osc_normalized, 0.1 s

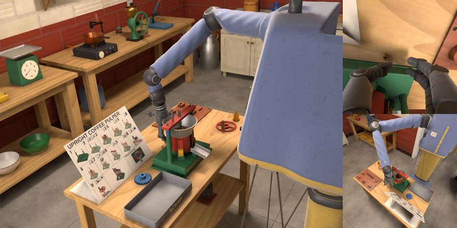R 716 -272 51, -11 -10 -99, 8 -99 10, 35, tips 0 -29 177, 15 28 178, -15 28 178. Base. Camera -177 1094 1057, 47 -75 -47, -86 -50 -6

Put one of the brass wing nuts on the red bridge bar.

[-0.004, 0.066, -0.008, 0.058, -0.009, 0.051, 0.64, 0.000, 0.021, 0.000, 0.000, -0.015, 0.000, 0.000, -0.019, 0.000, 0.000, 0.000, 0.000]
